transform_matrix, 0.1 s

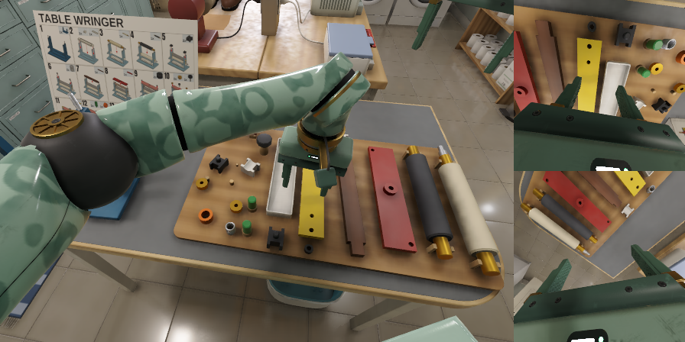R 500 -462 288, -1 0 -100, 87 50 -1, 110. L 420 -184 101, 1 1 -100, 52 85 1, 63. Base. Head -15 51. Camera 170 -20 495, 61 -16 -78, -26 -97 0
right matrix: -0.497 0.868 -0.009 0.500 0.868 0.497 -0.005 -0.462 0.000 -0.010 -1.000 0.288; gripper: 0.110
left matrix: -0.854 0.520 0.007 0.420 0.520 0.854 0.008 -0.184 -0.002 0.011 -1.000 0.101; gripper: 0.063
base: 0.000 0.000 0.000
head: -0.262 0.891

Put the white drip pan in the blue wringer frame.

right matrix: -0.497 0.868 -0.009 0.499 0.868 0.497 -0.005 -0.462 0.000 -0.011 -1.000 0.288
base: 0.021 -0.014 0.034
